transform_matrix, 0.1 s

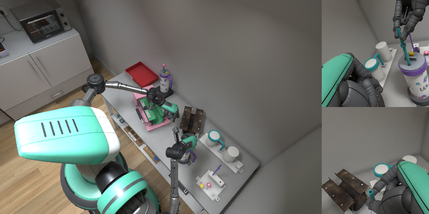R 470 -128 318, 40 58 -71, 83 -56 0, 0, tips 15 37 124, 16 56 126, 6 44 71, -10 41 62, -21 39 57. L 496 4 287, -5 -34 -94, -59 77 -24, 0, tips 21 -44 80, 18 -48 125, 6 -43 74, -10 -40 66, -22 -39 60. Base. Camera 33 -390 1265, 39 43 -81, 75 -66 1
right matrix: 0.403 0.825 0.396 0.470 0.587 -0.565 0.580 -0.128 0.702 -0.002 -0.712 0.318; gripper: 0.000; thumb: 0.015 0.037 0.124; index: 0.016 0.056 0.126; middle: 0.006 0.044 0.071; ring: -0.010 0.041 0.062; little: -0.021 0.039 0.057
left matrix: -0.806 -0.590 -0.053 0.496 -0.542 0.771 -0.335 0.004 0.238 -0.242 -0.941 0.287; gripper: 0.000; thumb: 0.021 -0.044 0.080; index: 0.018 -0.048 0.125; middle: 0.006 -0.043 0.074; ring: -0.010 -0.040 0.066; little: -0.022 -0.039 0.060
base: 0.000 0.000 0.000

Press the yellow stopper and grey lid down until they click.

right matrix: 0.398 0.829 0.392 0.470 0.589 -0.559 0.584 -0.128 0.703 -0.002 -0.711 0.283; thumb: 0.015 0.041 0.123; index: 0.016 0.053 0.125; little: -0.020 0.039 0.057
left matrix: -0.806 -0.590 -0.053 0.496 -0.542 0.771 -0.335 0.004 0.238 -0.241 -0.941 0.286; thumb: 0.022 -0.044 0.081; index: 0.017 -0.048 0.124; middle: 0.006 -0.044 0.074
